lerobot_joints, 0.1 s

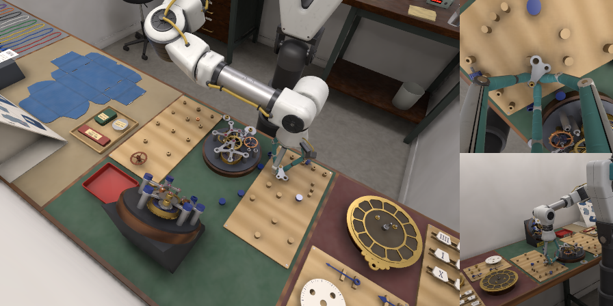R joints 65 8 -96 96 -116 84 -23, 329 130 888, 0 0 -100, 41 -91 0, 13, tips 0 -17 199, 10 7 198, -7 7 197. Torso joints 504. Camera 827 175 1547, -56 -25 -79, -50 86 8
{"j1.pos": 65.2, "j2.pos": 7.6, "j3.pos": -95.6, "j4.pos": 95.8, "j5.pos": -115.6, "j6.pos": 84.2, "j7.pos": -23.5, "grip.pos": 8, "thumb_x.pos": 0.0, "thumb_y.pos": -16.9, "thumb_z.pos": 198.9, "index_x.pos": 10.1, "index_y.pos": 7.2, "index_z.pos": 198.1, "middle_x.pos": -7.3, "middle_y.pos": 6.6, "middle_z.pos": 197.4, "t1.pos": 504.5}

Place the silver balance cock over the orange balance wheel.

{"j1.pos": 65.4, "j2.pos": 7.6, "j3.pos": -95.4, "j4.pos": 96.0, "j5.pos": -115.4, "j6.pos": 84.5, "j7.pos": -23.4, "grip.pos": 0, "thumb_x.pos": 0.0, "thumb_y.pos": -7.5, "thumb_z.pos": 195.9, "index_x.pos": 8.9, "index_y.pos": 3.1, "index_z.pos": 197.4, "middle_x.pos": -4.3, "middle_y.pos": -2.9, "middle_z.pos": 195.4, "t1.pos": 504.5}
